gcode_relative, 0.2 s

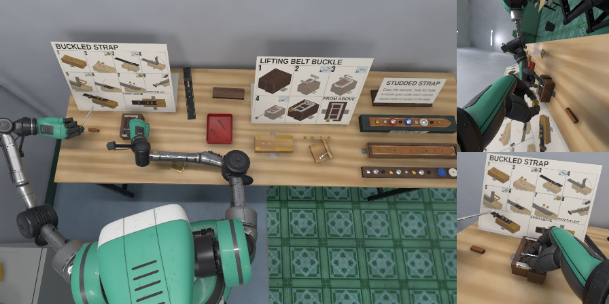R 597 133 58, 32 47 -82, 94 -28 20, 1, tips 14 36 125, 16 59 126, 6 44 67, -10 41 59, -22 41 54. L 601 301 132, 45 -43 -78, 51 84 -17, 3, tips 15 -35 124, 16 -60 124, 6 -45 62, -10 -43 56, -22 -42 51. Base. Camera 121 -187 1149, 28 -5 -96, -16 -99 1

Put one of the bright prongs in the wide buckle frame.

T1 G91 G1 X0.0 Y0.0 Z0.0 A0.0 B0.0 C0.0 S5.1
T1 M100 (index) -0.2 -1.3 -0.1
T1 M100 (middle) 0.0 -2.0 2.0
T2 G91 G1 X0.0 Y0.0 Z0.0 A0.0 B0.0 C0.0 S0.0
